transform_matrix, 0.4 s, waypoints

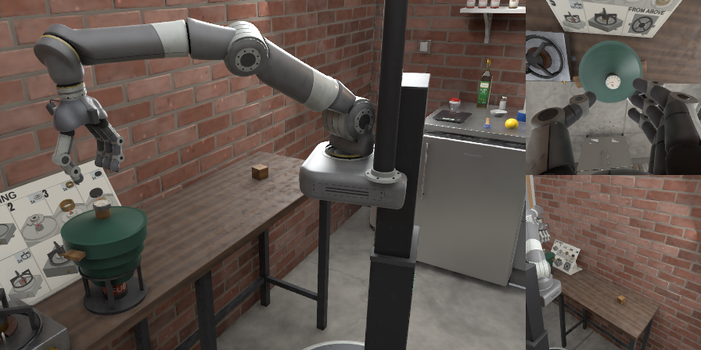R 585 453 369, -2 -9 -100, -25 -96 9, 60, tips 0 -42 175, 30 41 178, 0 41 178, -30 40 178. Camera -157 1295 762, 32 -87 -37, -94 -34 -2
matrix: 0.967 -0.255 -0.022 0.585 -0.256 -0.962 -0.092 0.453 0.002 0.095 -0.996 0.369; gripper: 0.060; thumb: 0.000 -0.042 0.175; index: 0.030 0.041 0.178; middle: 0.000 0.041 0.178; ring: -0.030 0.040 0.178

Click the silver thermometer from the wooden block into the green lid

matrix: 0.967 -0.255 -0.024 0.585 -0.256 -0.962 -0.093 0.451 0.001 0.096 -0.995 0.353; gripper: 0.069; thumb: 0.000 -0.048 0.175; index: 0.030 0.046 0.178; middle: 0.000 0.047 0.178; ring: -0.030 0.046 0.178
